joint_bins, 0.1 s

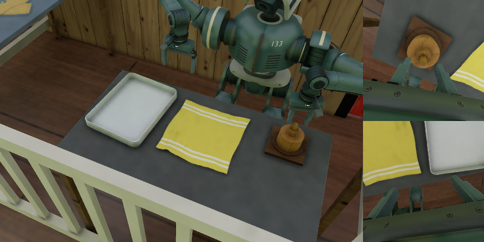R joints -8 125 33 124 -50 87 -134, 315 -272 228, 0 0 -100, 0 -100 0, 110. L joints 109 60 -88 126 -72 99 -98, 345 225 159, 0 0 -100, 26 -97 0, 51. Torso joints 282. Base. Camera 1243 134 1051, -61 -25 -75, -40 92 2

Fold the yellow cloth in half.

128 128 128 128 128 128 128 255 129 128 129 128 129 129 128 117 128 128 128 128
